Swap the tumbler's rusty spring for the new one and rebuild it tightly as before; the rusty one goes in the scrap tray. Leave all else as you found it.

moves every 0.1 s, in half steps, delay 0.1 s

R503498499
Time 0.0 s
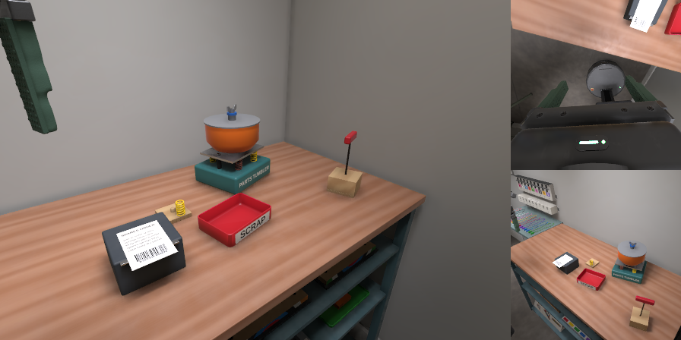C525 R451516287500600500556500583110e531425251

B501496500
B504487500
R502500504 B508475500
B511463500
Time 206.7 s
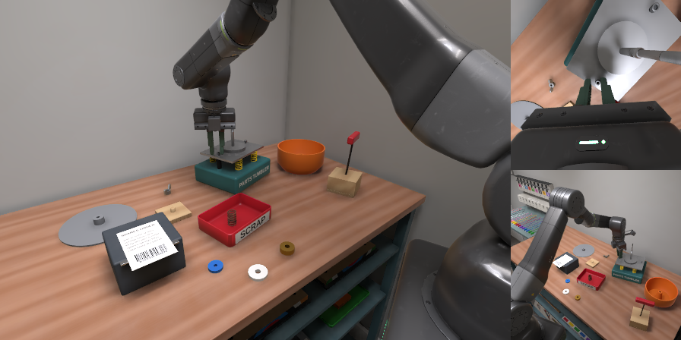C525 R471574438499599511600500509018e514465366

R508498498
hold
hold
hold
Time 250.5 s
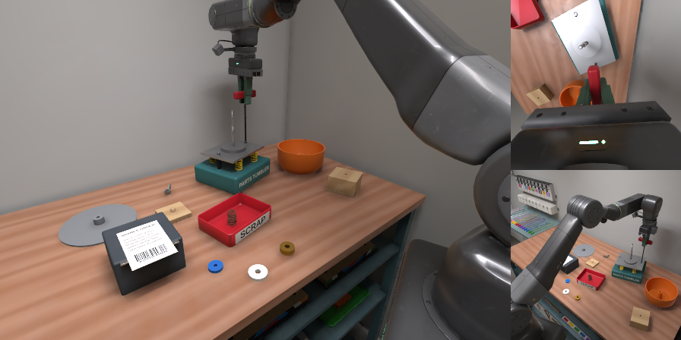C525 R492543465500600500445500583016e526470380

R499500497500606500500
R499500497500606500500
R501500498500606500500
R501500498500606500500
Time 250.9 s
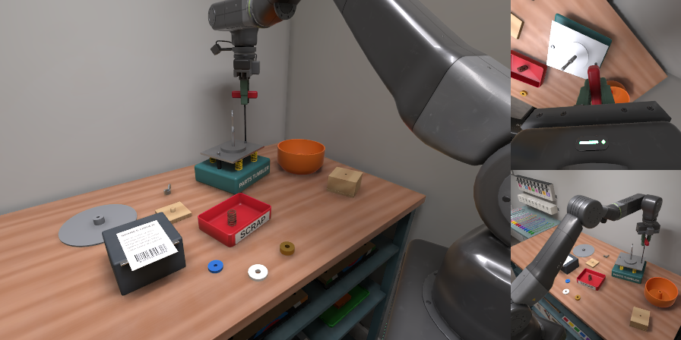C525 R491543466500600500532500595016e526470380

R501500498500606500500
R500500496500606500500
R500500496500606500500
R501500498500606500500
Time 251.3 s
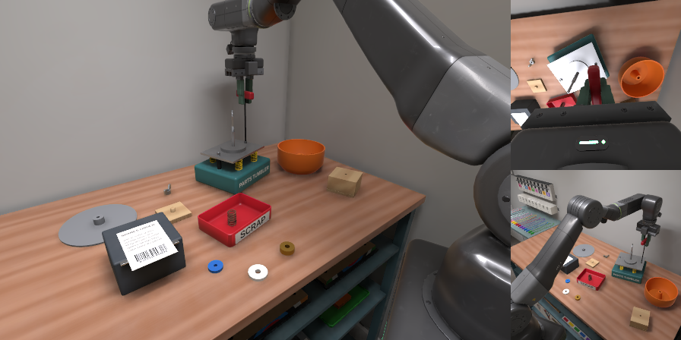C525 R491543466500600500591500542016e526470380

R501500498500606500500
R501500498500606500500
R502500497502606501500
R502500497502606501500
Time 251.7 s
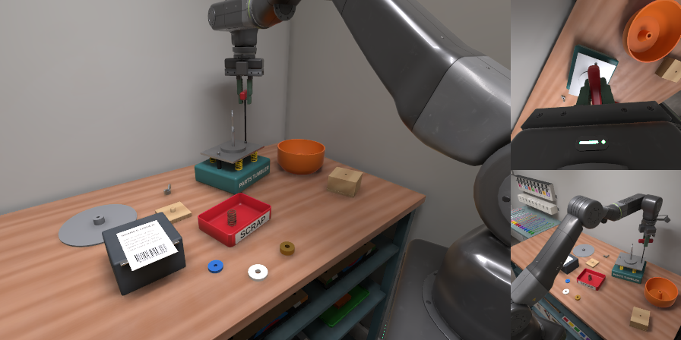C525 R492543466500600500593500463016e526470380

R499500497500606500500
R499500497500604500500
R501500498500604500500
R502500497502606501500
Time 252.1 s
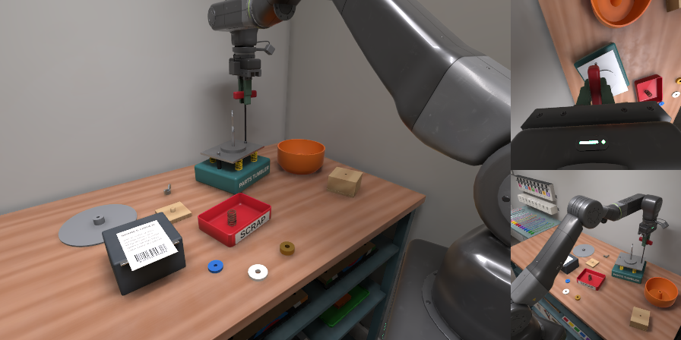C525 R492543466500600500538500408016e526470381

R502500497502606501500
R499500497502606501500
R501498498500598500500
R501492498500554500500
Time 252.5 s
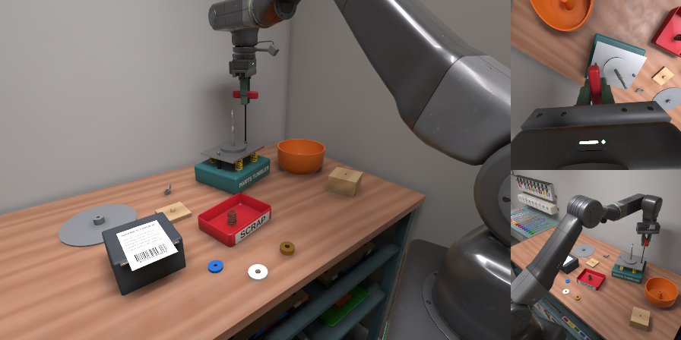C525 R492543466500600500469500405016e526470380

R501486498502502501500
R499486497502454501500
R500492496502418501500
R500498496500402500500
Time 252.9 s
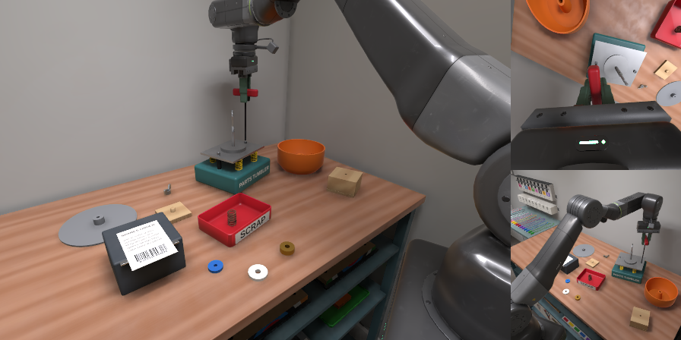C525 R492541466500600500479500402016e526470380

R501498498500402500500
R501500498501402498500
R499498497501400498500
R500498496500400500500
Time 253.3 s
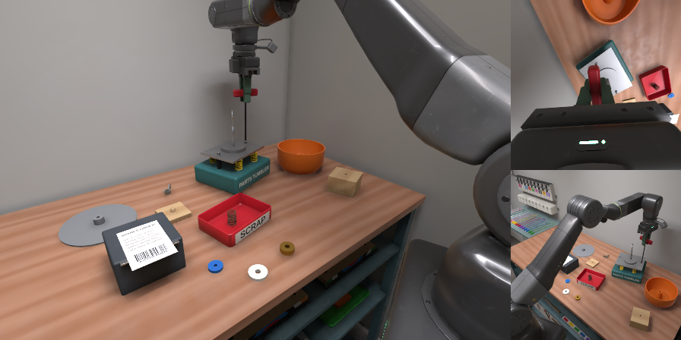C525 R491541466500600500560500420016e526470380

R502498497500402500500
R502498497500402500500
R499498497500402500500
R499498497500400500500
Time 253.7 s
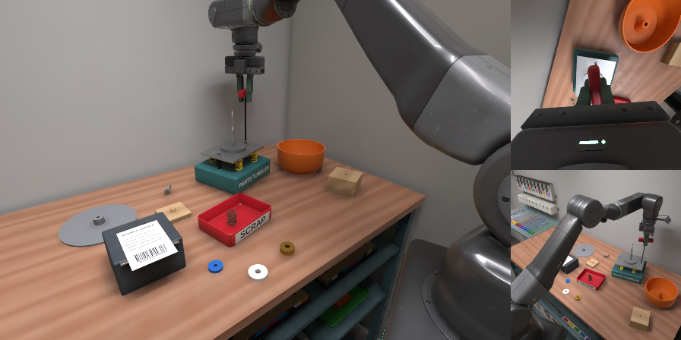C525 R492542466500600500599500483016e526470380

R500498496500400500500
R500498496500402500500
R502498497501402498500
R501498498501400498500
